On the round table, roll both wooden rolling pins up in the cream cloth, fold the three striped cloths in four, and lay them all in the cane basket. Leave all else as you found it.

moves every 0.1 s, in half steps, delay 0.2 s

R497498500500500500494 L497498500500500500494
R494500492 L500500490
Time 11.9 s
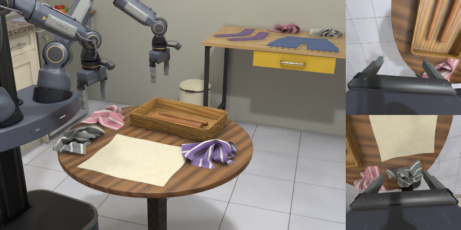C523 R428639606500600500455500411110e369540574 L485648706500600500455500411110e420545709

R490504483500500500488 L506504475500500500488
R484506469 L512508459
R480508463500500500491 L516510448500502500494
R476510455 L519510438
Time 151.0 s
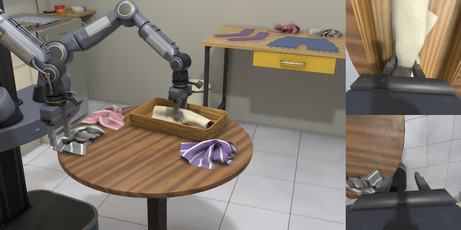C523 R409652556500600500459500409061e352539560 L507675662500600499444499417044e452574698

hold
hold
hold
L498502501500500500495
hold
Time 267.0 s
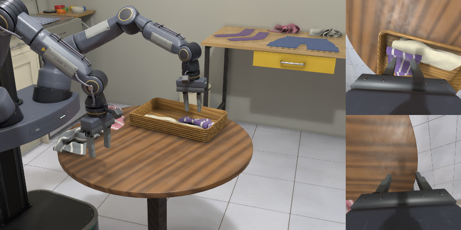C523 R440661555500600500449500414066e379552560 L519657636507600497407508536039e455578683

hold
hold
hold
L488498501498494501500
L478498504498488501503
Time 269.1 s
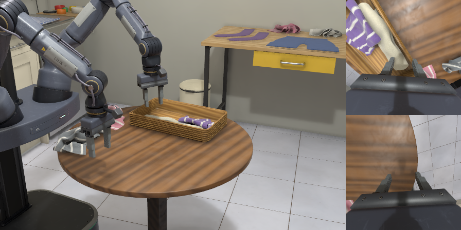C523 R440661555500600500449500414066e379552560 L479654642503600501411503455049e436552692

L439498508500466503500
L443500508498466501505
L448500507498468501500
L448498507498468501500
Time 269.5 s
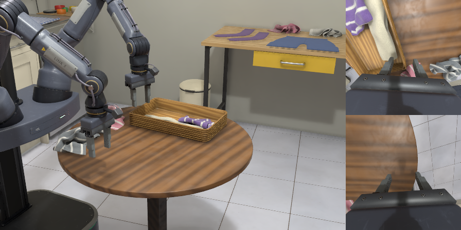C523 R440661555500600500449500414066e379552560 L466654643501600501425502434054e430547692

L452498506498472501500
L456498505498474501503
L462498506498478501500
L465498504500480500500
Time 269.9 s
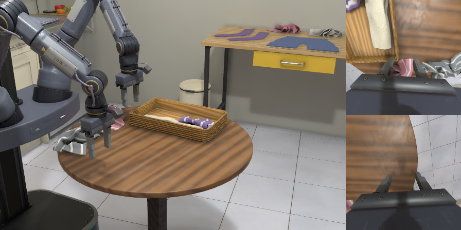C523 R440661555500600500449500414066e379552560 L456654645501600500441500419057e424543693

L471500504500484500500
L480500503500488500500
L488498501498492501500
hold
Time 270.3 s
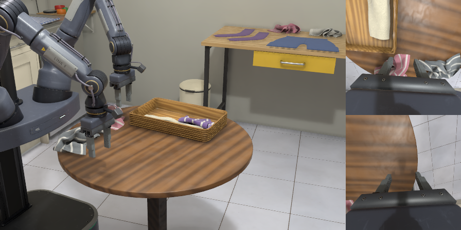C523 R440661555500600500449500414066e379552560 L450654645501600500453500412057e421541694

hold
hold
R492500513500494500500 L498500501
R483504528500486500497
R476506541500480500500
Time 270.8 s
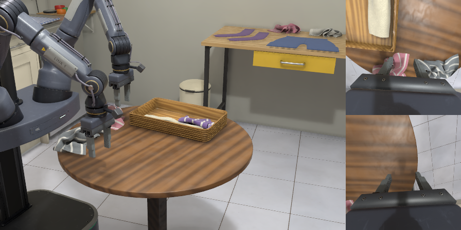C523 R440661555500600500449500414066e379552560 L449654645500600499455499411057e420541694

R472506546500476500500
R468508554500472500500e489490506
R466508561500472500500
R464510565500470500500
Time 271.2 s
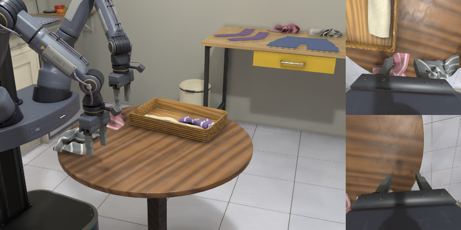C523 R436662562500600500461500408063e378550562 L449654646500600499455499411057e420541694

R464510565500468500497
R462512563500468500500
R462512563500468500500
R466514558502472499500
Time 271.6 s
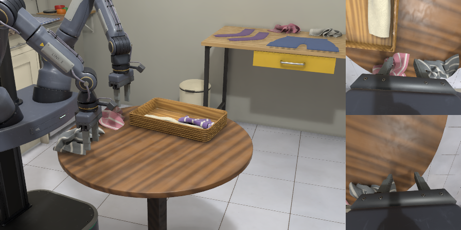C523 R429664574500600500481500402060e377548564 L449654646500600499455499411057e420541694

R470514550502474499497
R474514542500478500500
R479516536500482500500
R485518526500486500500
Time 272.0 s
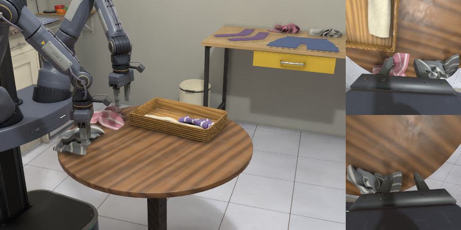C523 R422667586501600500502500400057e377547568 L449654646500600499455499411057e420541694

R486520521500486500500
R489522516500488500500
R490524513500492500500
R491524512500494500500
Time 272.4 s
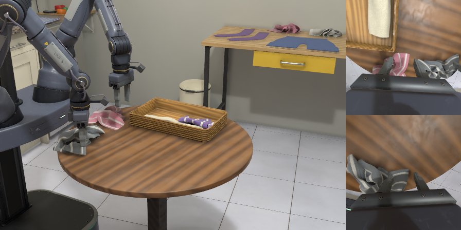C523 R419671592501600500514500401057e380547571 L449654646500600499455499411057e420541694

R493522508500496500500
R498520504
R498518501
R500516500
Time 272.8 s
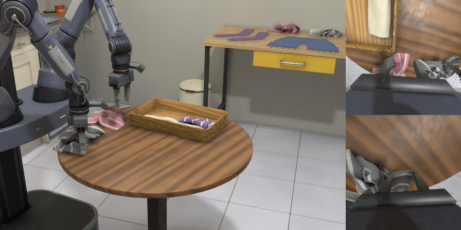C523 R418676595500600500519500402057e384550574 L449654646500600499455499411057e420541694

R499514498
R497512500
R498512501
R498510501
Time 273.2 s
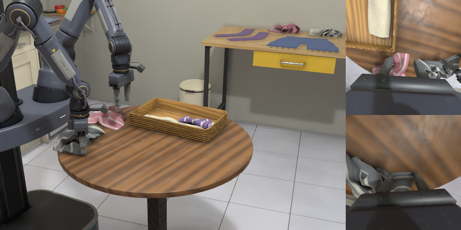C523 R418680595500600500519500402057e387552575 L449654646500600499455499411057e420541694

R499508498
R499508498
hold
hold
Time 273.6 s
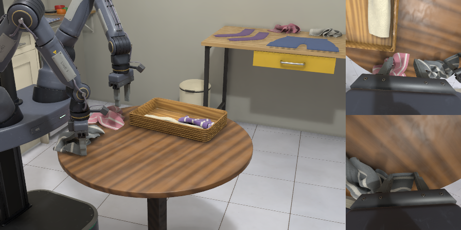C523 R418681595500600500519500402057e388553575 L449654646500600499455499411057e420541694

R498506501497500500494
R497506502497500500490
R496506505
R496506505499500498490
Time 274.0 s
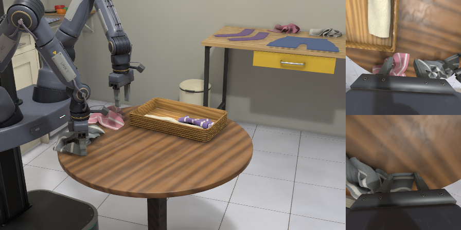C523 R418681595500600501519501402057e388553574 L449654646500600499455499411057e420541694

R496508505499500498490
R497506502497500500490
R497506502497500500500
R497508502497500500496
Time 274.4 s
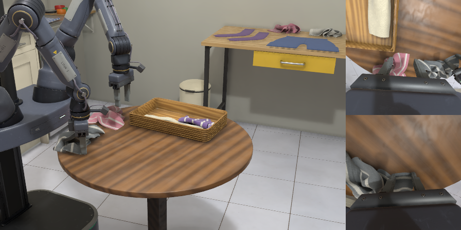C523 R417681596500600501519501402043e388553575 L449654646500600499455499411057e420541694

R496508505
R495508504499500498495
R496508505
R495508504497500500495
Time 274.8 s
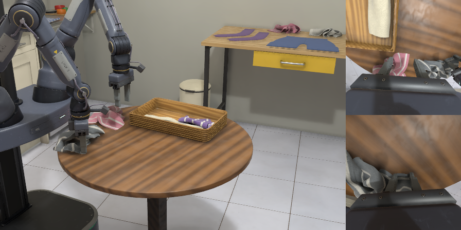C523 R417681597500600501519501402032e389553576 L449654646500600499455499411057e420541694

R496508505
R495508504497500500495
R495508506500500500500
R495508504500500500496
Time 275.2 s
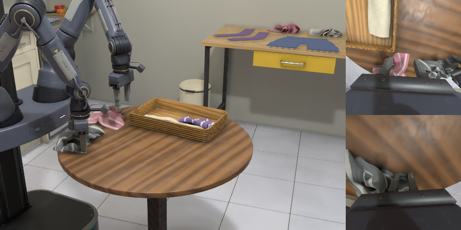C523 R417681598500600500519500402022e389553577 L449654646500600499455499411057e420541694

R496508505
R495508504499500498493
R495508504499500498493
hold
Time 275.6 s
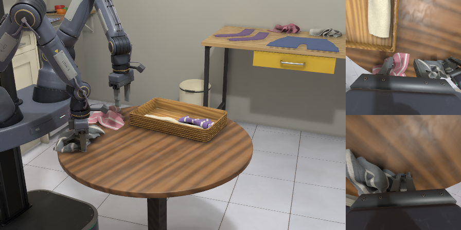C523 R417681599500600501519501402013e389553578 L449654646500600499455499411057e420541694

hold
hold
R496508501500500500490
hold
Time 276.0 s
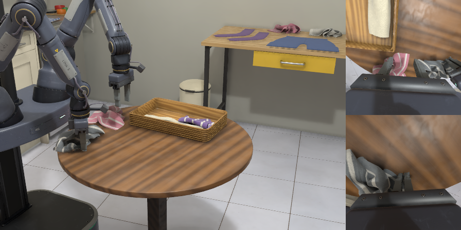C523 R417681600501600500519500402005e389552579 L449654646500600499455499411057e420541694

hold
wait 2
R500502497
R504496492
R508488487
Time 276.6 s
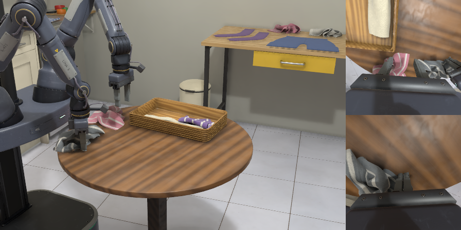C523 R417681600501600500519500402002e389552579 L449654646500600499455499411057e420541694

R511480484
R512476483
R514478482
R513484480
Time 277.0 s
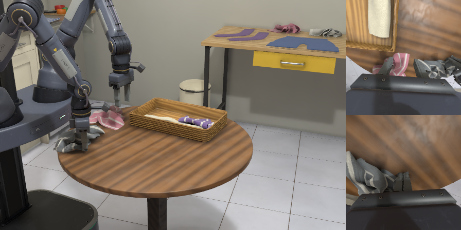C523 R419679597501600500519500402002e387552576 L449654646500600499455499411057e420541694

R514490479
R516494481
R519496478
R522498479
